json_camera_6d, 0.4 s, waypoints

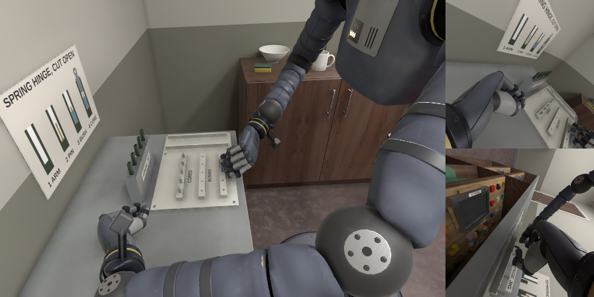R -4 55 745, -87 48 9, 22 55 -80, 5, tips 18 32 106, 18 62 108, 7 43 74, -10 40 66, -21 39 59. L -170 127 576, 32 -24 91, 94 17 -29, 0, tips 13 -39 123, 21 -48 125, 4 -49 125, -12 -51 122, -28 -53 110. Base. Camera 499, -3 -81 -58
{"right": {"position": [-0.004, 0.055, 0.745], "rotation": [0.433, 0.682, 0.589, 0.220, 0.554, -0.803], "gripper": 0.005, "thumb": [0.018, 0.032, 0.106], "index": [0.018, 0.062, 0.108], "middle": [0.007, 0.043, 0.074], "ring": [-0.010, 0.040, 0.066], "little": [-0.021, 0.039, 0.059]}, "left": {"position": [-0.170, 0.127, 0.576], "rotation": [0.083, -0.956, -0.283, 0.943, 0.167, -0.288], "gripper": 0.000, "thumb": [0.013, -0.039, 0.123], "index": [0.021, -0.048, 0.125], "middle": [0.004, -0.049, 0.125], "ring": [-0.012, -0.051, 0.122], "little": [-0.028, -0.053, 0.110]}, "base": [0.000, 0.000, 0.000]}

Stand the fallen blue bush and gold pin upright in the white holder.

{"right": {"position": [0.006, 0.042, 0.738], "rotation": [0.491, 0.737, 0.465, 0.076, 0.495, -0.865], "gripper": 0.006, "thumb": [0.018, 0.032, 0.106], "index": [0.018, 0.061, 0.107], "middle": [0.007, 0.043, 0.074], "ring": [-0.010, 0.040, 0.066], "little": [-0.022, 0.039, 0.059]}, "left": {"position": [-0.170, 0.127, 0.577], "rotation": [0.081, -0.956, -0.283, 0.944, 0.165, -0.284], "gripper": 0.000, "thumb": [0.014, -0.042, 0.123], "index": [0.022, -0.051, 0.125], "middle": [0.004, -0.049, 0.124], "ring": [-0.012, -0.051, 0.122], "little": [-0.027, -0.054, 0.110]}, "base": [0.000, 0.000, 0.000]}
